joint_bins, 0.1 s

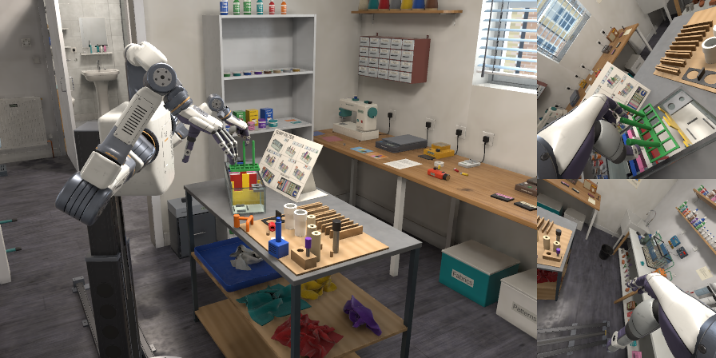R joints 132 96 -75 123 -79 107 -151, 320 -421 526, 0 0 -100, 100 0 0, 96, tips 15 -12 123, 21 106 124, 4 106 125, -13 107 122, -28 104 102. L joints -27 51 63 116 63 -90 -7, 336 595 294, -1 11 -99, -99 -14 0, 34, tips 15 -11 125, 15 -76 125, 7 -45 62, -10 -43 56, -22 -42 51. Torso joints 833. Base. Camera 468 -1582 869, 0 95 -33, 100 0 -1

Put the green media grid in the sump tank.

128 128 128 128 128 128 128 255 128 128 128 128 128 128 128 128 128 128 128 128 128 128 128 128 126 128 129 127 130 127 50 128 128 128 128 128 128 128 128 128 128 128 128 128 128 128 128 128 128 128
